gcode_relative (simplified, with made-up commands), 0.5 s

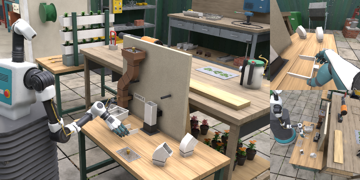R 464 -429 84, 54 -26 -80, -41 -91 2, 73, tips 14 4 125, 21 96 125, 4 86 125, -12 86 122, -28 88 109. Base. Camera -982 -1423 1059, 79 50 -37, 54 -84 2

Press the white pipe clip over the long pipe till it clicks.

G91 G1 X57.8 Y-17.3 Z42.8 A0.7 B-1.2 C-0.7 S57.9
M100 (thumb) 1.0 -0.2 -0.4
